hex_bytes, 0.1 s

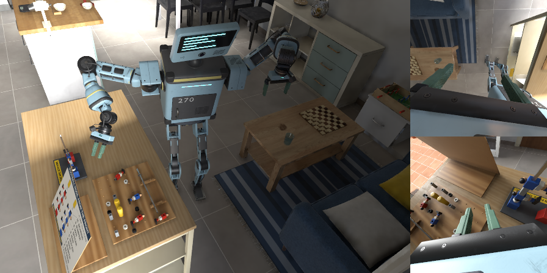R -483 1207 1019, -26 69 -68, -94 0 35, 29. L 432 889 1236, 0 100 0, -97 0 -25, 110. Base. Camera 1403, 5 71 70, 100 -8 0

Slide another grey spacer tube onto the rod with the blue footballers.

7FA70487070E7FE8F2BD3800800800800800800000800800800
